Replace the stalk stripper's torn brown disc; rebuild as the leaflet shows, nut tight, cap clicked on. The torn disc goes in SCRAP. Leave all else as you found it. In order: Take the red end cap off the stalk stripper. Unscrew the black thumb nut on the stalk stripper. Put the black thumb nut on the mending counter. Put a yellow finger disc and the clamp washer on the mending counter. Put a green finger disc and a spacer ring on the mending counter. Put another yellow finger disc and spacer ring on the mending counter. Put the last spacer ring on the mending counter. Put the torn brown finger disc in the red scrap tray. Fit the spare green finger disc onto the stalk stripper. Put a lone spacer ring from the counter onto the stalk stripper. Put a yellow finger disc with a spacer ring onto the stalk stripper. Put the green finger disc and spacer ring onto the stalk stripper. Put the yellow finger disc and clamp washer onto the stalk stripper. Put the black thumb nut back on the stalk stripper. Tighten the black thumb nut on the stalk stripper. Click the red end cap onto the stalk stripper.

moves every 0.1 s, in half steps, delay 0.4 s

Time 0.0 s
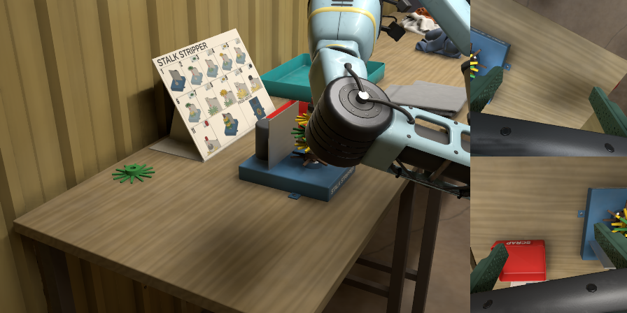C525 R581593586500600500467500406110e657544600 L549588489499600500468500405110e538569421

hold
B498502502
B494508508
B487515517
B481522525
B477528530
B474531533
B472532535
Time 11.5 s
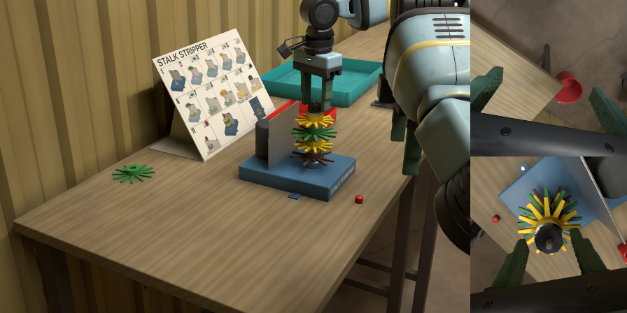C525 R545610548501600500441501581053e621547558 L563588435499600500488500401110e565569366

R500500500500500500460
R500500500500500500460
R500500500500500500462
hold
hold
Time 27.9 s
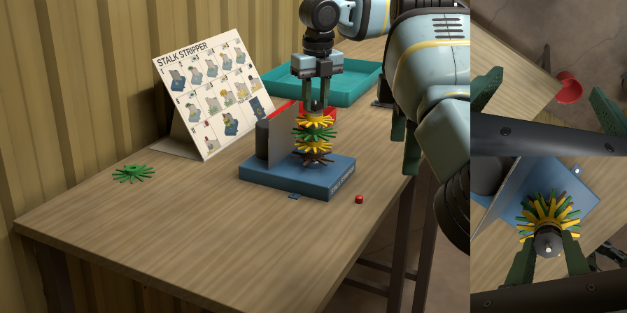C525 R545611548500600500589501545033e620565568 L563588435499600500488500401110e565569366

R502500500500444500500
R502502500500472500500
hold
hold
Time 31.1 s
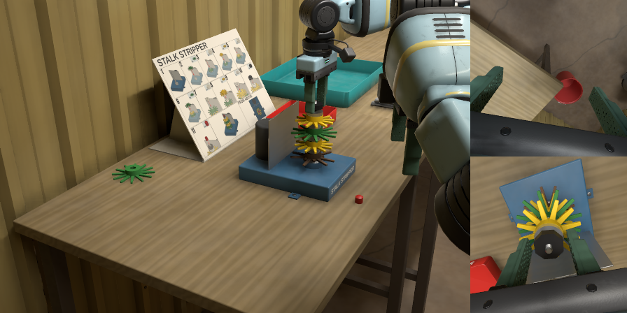C525 R545611548500600500433500426046e621557564 L563588435499600500488500401110e565569366

R498498500500614500500
R500500500500588500500
R500500500500556500460
R502500500500528500460
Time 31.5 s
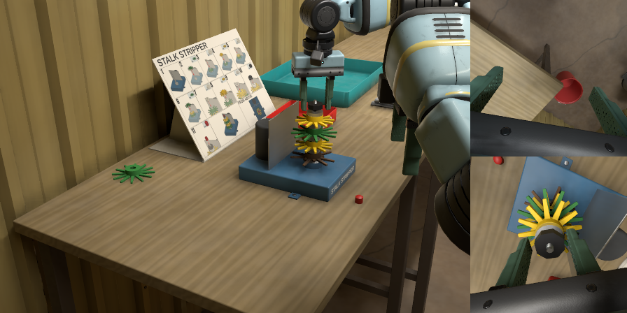C525 R545611548500600500400500505046e621553562 L563588435499600500488500401110e565569366

R500500500500508500460
R502500500500500500467
R502500500500492500500
R502500500500450500500
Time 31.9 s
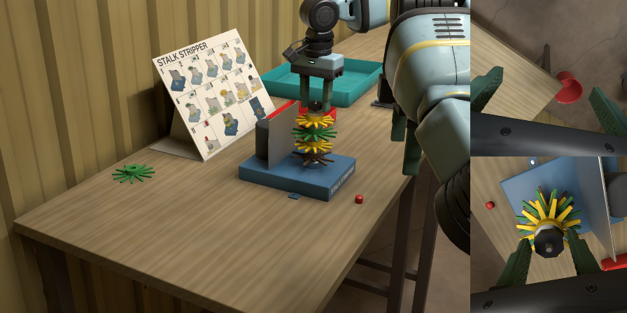C525 R545611548500600500424500565043e621549560 L563588435499600500488500401110e565569366

R502500500500404500500
R502500500500382500500
R502500500500380500500
R502500500500380500500
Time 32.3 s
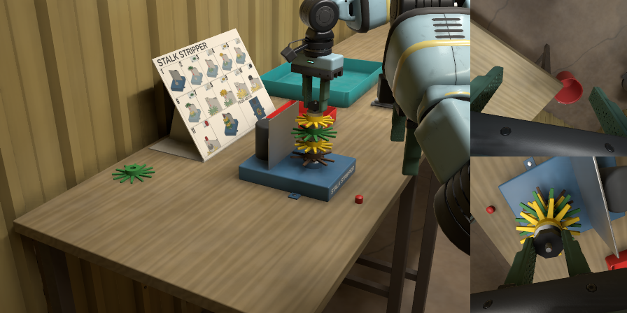C525 R545611548500600500426500567033e621549560 L563588435499600500488500401110e565569366

R502500500500378500500e497524513
R502500500500378498500
R502500500500378498500
R502500500500378500500
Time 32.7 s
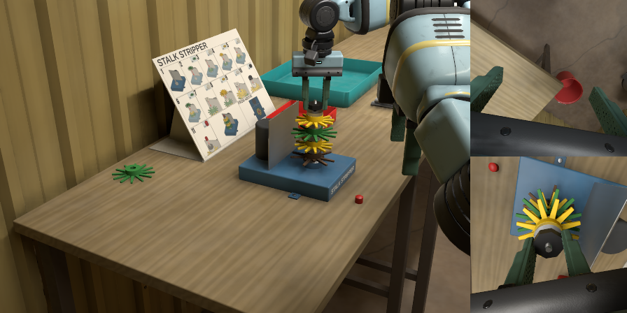C525 R545611548500600500400500496033e621553562 L563588435499600500488500401110e565569366

R502500500500380498500
R502500500500380498500
R502500500500380498500
R502500500500380498500e496518507
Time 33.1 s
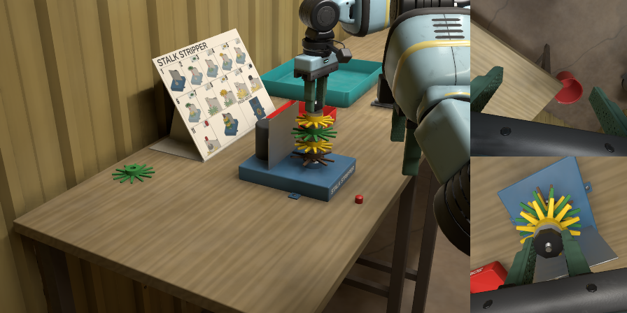C525 R545611548500600500441500419033e621557565 L563588435499600500488500401110e565569366

R502500500500380498500
R502500500500380498500
R502500500500380498500
R502500500500378498500
